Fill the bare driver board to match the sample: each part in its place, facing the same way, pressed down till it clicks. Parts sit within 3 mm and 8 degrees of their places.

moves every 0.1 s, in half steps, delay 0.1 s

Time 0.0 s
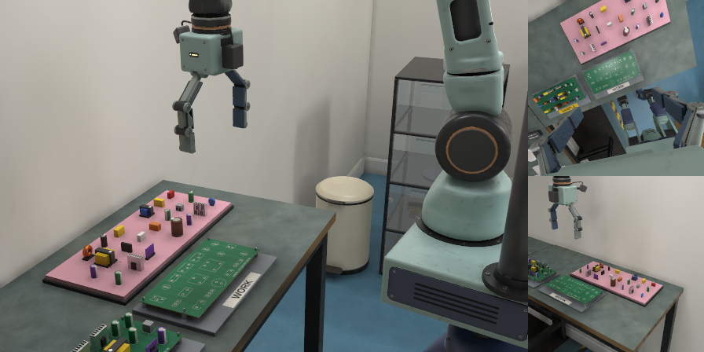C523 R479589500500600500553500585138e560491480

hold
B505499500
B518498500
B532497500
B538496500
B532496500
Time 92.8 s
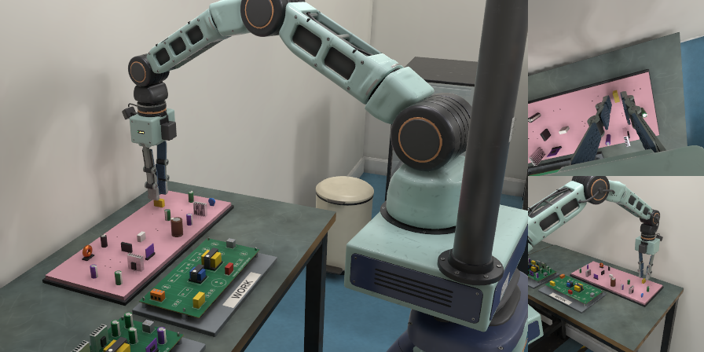C523 R439647578500600500540500592024e504539533

R500508500
R502516500
R502522500
R500524500
R500518500
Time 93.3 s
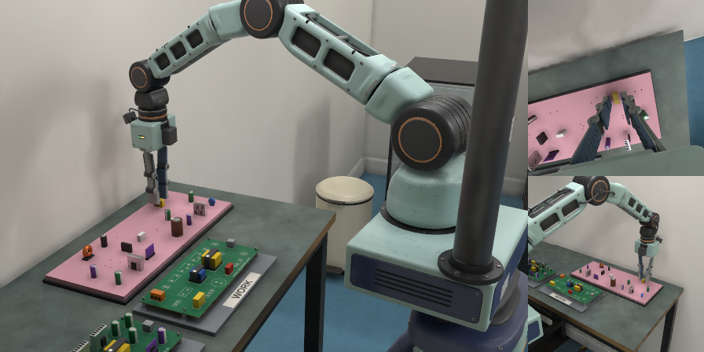C523 R439651578500600500540500591024e504540533

R500510498
hold
hold
hold
R500500502500500500476
hold
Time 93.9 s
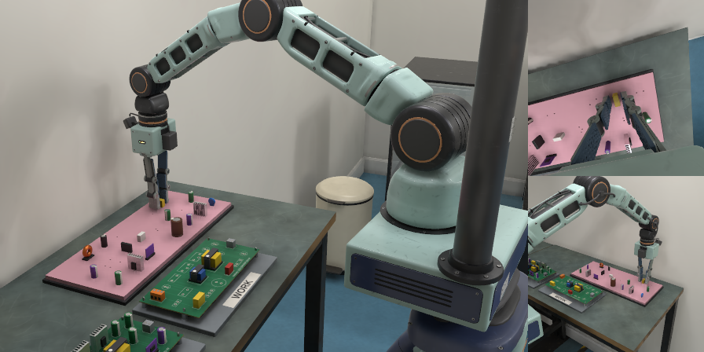C523 R439653578500600500540500591024e503541534

hold
hold
hold
hold
hold
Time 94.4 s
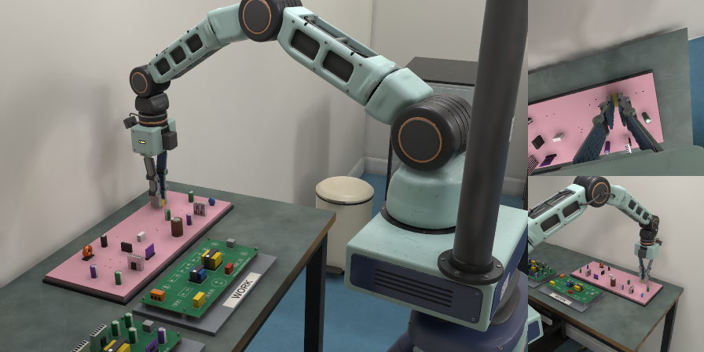C523 R439653578500600500540500591010e503541534

hold
R500492500
R500482498
R503464490500504500500
R505450475500512500500
R512450446500530500500
R521462417498546500500
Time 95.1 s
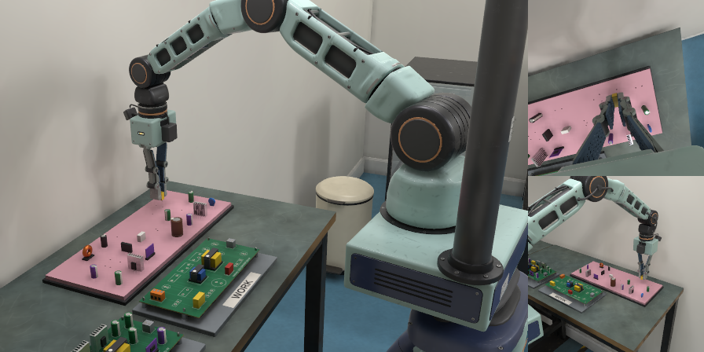C523 R439646576499600500544500590010e505536531

R524480393498558498500
R529492378498566498500
R530500372500570498500
R532500372498572498500
R530500372498572500500
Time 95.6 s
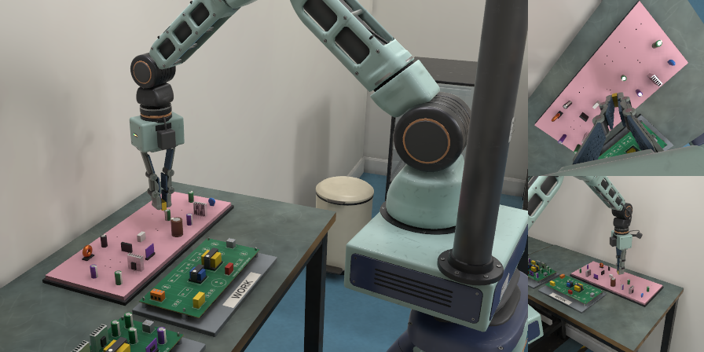C523 R447641543499600501589500547010e509515507

R530502372498572500500
R532506370498572498500
R531512376498570498500
R526524388498564498500
R522532409498552498500
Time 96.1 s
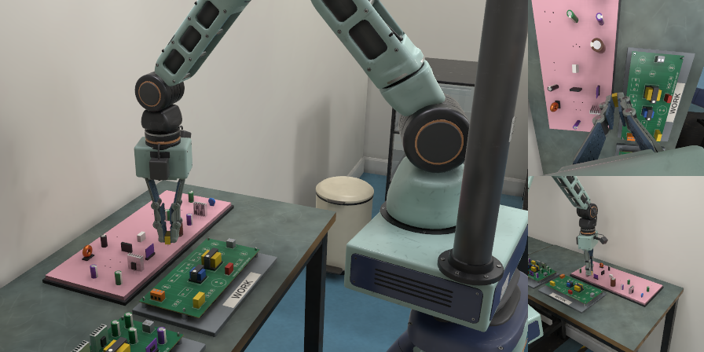C523 R456642508500600500598501481010e512508485

R514528442500532500500
R507516471500516500500
R503506490498506500500
R500502498498502500500
hold
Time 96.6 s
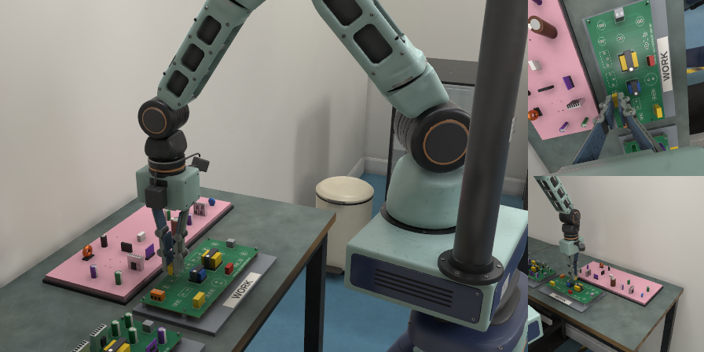C523 R459647497500600500592500460010e512508481

R500500500
hold
R500504500
R500506500
R500508500
R500508500
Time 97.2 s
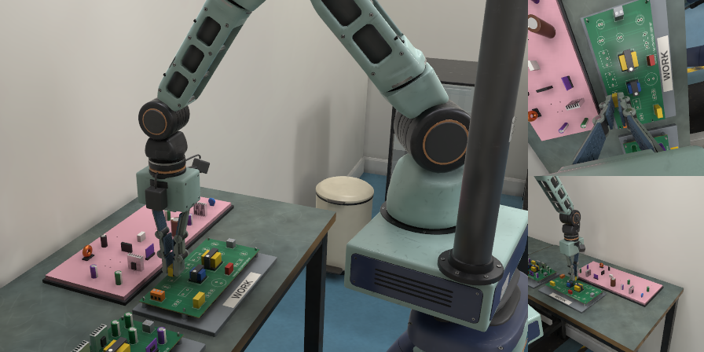C523 R459648497500600500592500460010e511509481

R500508500
R500508500
R500506500
R500506500
R500508500
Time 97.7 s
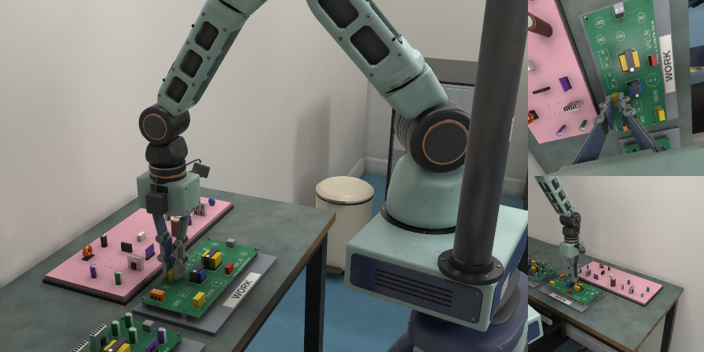C523 R459650497500600500592500460010e510510481

R500508500
R500500500
hold
hold
hold
